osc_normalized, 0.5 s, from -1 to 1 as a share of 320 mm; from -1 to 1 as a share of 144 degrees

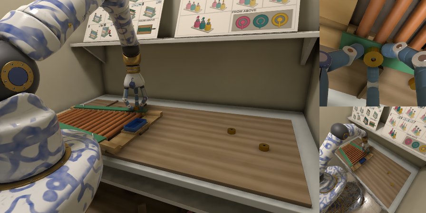R 597 96 857, 0 0 -100, 3 100 0, 29, tips 0 -22 147, 19 11 147, -20 12 147. Base. Camera -131 -392 1147, 84 43 -32, 44 -90 -5

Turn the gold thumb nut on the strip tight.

[0.002, -0.001, 0.001, 0.003, 0.001, 0.443, 0.69, 0.000, 0.012, 0.000, -0.012, -0.007, 0.000, 0.013, -0.008, 0.000, 0.000, 0.000, 0.000]
